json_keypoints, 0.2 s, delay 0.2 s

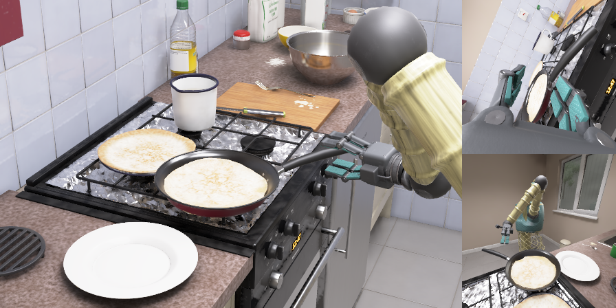R 111 -950 152, 47 -88 -11, -22 0 -97, 60. Camera 869 371 904, -32 -83 -45, -93 36 1
{"arm": {"points": [54.8, -845.2, 165.5, 120.0, -950.6, 191.4, 102.0, -950.3, 113.0]}}

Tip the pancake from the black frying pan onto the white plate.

{"arm": {"points": [76.3, -886.9, 113.9, 141.4, -992.3, 139.8, 123.6, -991.9, 61.4]}}
